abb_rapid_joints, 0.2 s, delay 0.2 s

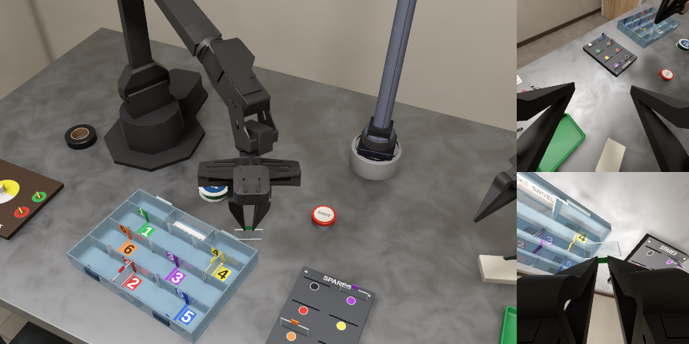R joints 56 4 109 -14 55 42, 318 -160 110, 28 6 -96, -35 94 -4, 11. L joints 50 -25 139 14 17 164, 282 189 173, 44 -62 -64, -81 -58 0, 66. Camera 796 23 728, -67 -23 -70, -31 95 -1
T_ROB_R: MoveAbsJ [56.0,4.3,108.7,-13.9,55.4,41.9], vmax, fine, tool0;
T_ROB_R: g_MoveTo 10.9;
T_ROB_L: MoveAbsJ [49.5,-24.9,138.7,13.6,16.7,163.9], vmax, fine, tool0;
T_ROB_L: g_MoveTo 66.0;

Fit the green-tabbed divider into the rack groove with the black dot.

T_ROB_R: MoveAbsJ [62.7,15.9,93.1,-20.0,64.6,63.7], vmax, fine, tool0;
T_ROB_R: g_MoveTo 6.3;
